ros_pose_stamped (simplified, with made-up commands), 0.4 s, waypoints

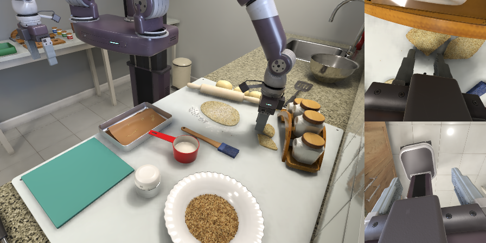R 324 -131 153, 0 0 -100, 0 -100 0, 94. L 104 675 24, 0 -1 -100, 99 14 0, 38. Base. Camera 749 699 458, -71 -37 -60, -49 87 4
right_pose: {position: {x: 0.3238, y: -0.1309, z: 0.1527}, orientation: {x: 1.000, y: 0.000, z: -0.001, w: 0.001}}
right_gripper: {position: 0.0940}
left_pose: {position: {x: 0.1039, y: 0.6751, z: 0.0240}, orientation: {x: 0.657, y: 0.754, z: -0.003, w: 0.002}}
left_gripper: {position: 0.0377}
base: {forward: 0.0000, left: 0.0000, turn_left: 0.000}

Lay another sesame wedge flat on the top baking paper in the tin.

right_pose: {position: {x: 0.3238, y: -0.1313, z: 0.1526}, orientation: {x: 1.000, y: 0.000, z: -0.001, w: 0.000}}
left_pose: {position: {x: 0.1045, y: 0.6746, z: 0.0128}, orientation: {x: 0.657, y: 0.754, z: -0.001, w: 0.000}}
